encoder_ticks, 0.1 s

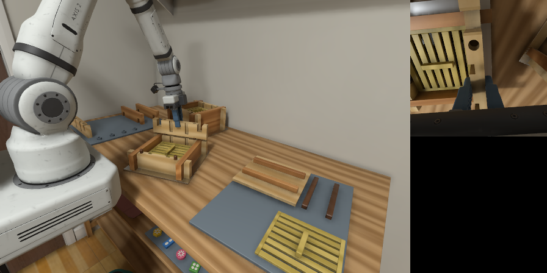R joints -13 26 122 -17 32 92, 502 64 128, 7 -14 -99, 91 42 0, 19. Torso joints 546. Base. Camera -15 -554 413, 68 62 -39, 68 -73 2
1904,2338,3436,1855,2408,3095,19,546,0,0,2048

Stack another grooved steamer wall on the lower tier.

1905,2352,3438,1848,2393,3102,0,546,0,0,2048
